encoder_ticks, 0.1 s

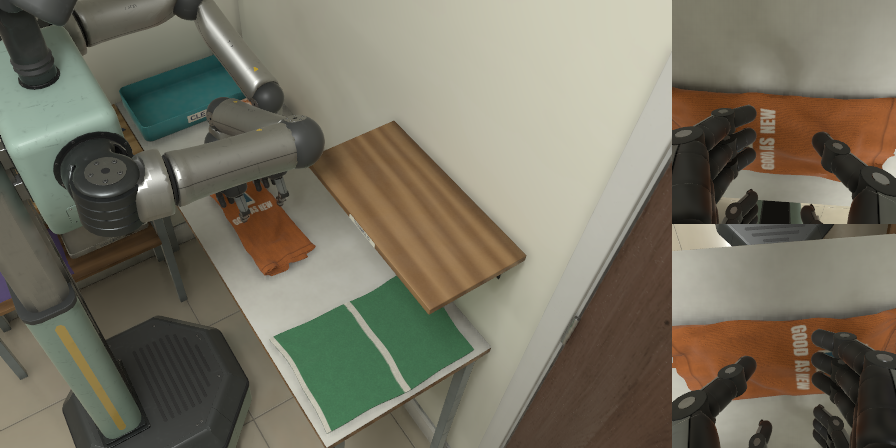R joints 84 6 -114 108 -68 -16 101, 369 14 850, 5 1 -100, -2 100 1, 51, tips 0 -36 145, 23 34 146, 0 34 147, -23 34 147. L joints 90 7 -121 90 -60 2 -95, 474 19 845, -4 1 -100, 3 -100 -1, 52, tips 0 36 145, 23 -34 147, 0 -34 147, -23 -34 147. Torso joints 801. Base. Camera 14 -1028 2130, 33 53 -78, 85 -52 1
3006,2112,750,3281,1272,1865,3193,51,0,-36,145,23,34,146,0,34,147,-23,34,147,3074,2129,673,3075,1369,2069,962,52,0,36,145,23,-34,147,0,-34,147,-23,-34,147,801,0,0,2048

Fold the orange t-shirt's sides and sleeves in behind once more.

2979,2118,730,3260,1302,1835,3157,52,0,-36,145,23,34,146,0,34,147,-23,34,147,3046,2112,660,3037,1379,2065,956,52,0,36,145,23,-33,146,0,-33,147,-23,-34,147,801,0,0,2048
